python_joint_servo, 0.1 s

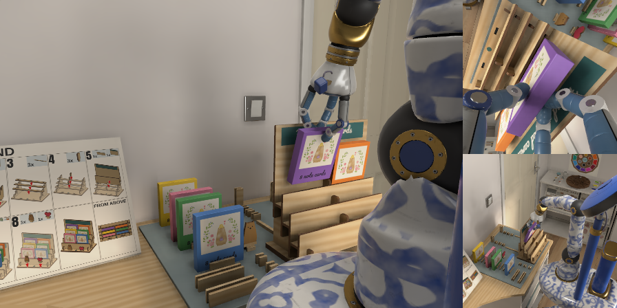R joints -8 -4 -40 123 11 45 -38, 407 -171 295, 32 1 -95, 95 0 32, 12, tips 0 -21 146, 5 9 141, -6 9 141. Torso joints 585. Base. Camera -114 326 382, 86 -47 -19, -48 -88 -1
arm.servo_j([-0.142, -0.066, -0.691, 2.142, 0.188, 0.788, -0.669])
arm.gripper.move(0.012)
arm.move_thumb(0.000, -0.021, 0.146)
arm.move_index(0.005, 0.009, 0.141)
arm.move_middle(-0.006, 0.009, 0.141)
torso.move(0.585)
base.move(0.000, 0.000, 0.000)

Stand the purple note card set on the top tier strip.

arm.servo_j([-0.140, -0.064, -0.690, 2.142, 0.182, 0.779, -0.669])
arm.gripper.move(0.000)
arm.move_thumb(0.000, 0.005, 0.132)
arm.move_index(-0.010, -0.005, 0.129)
arm.move_middle(0.010, -0.005, 0.128)
